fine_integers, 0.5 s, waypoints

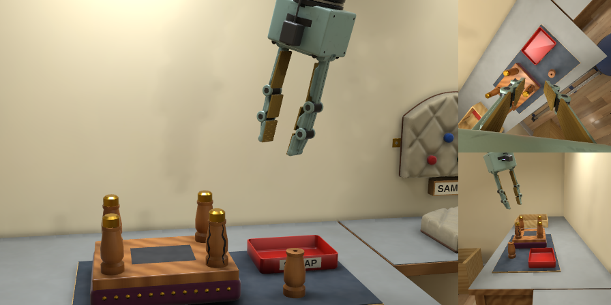R 605 -400 1110, 18 -19 -97, -58 77 -26, 56. Base. Camera 896 626 1268, -18 -97 -18, -98 18 1
60544,-40034,110954,-9617,28547,-3634,5643,0,0,0

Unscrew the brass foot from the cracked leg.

62620,-39807,110354,1966,29487,-2448,5644,34,1,0
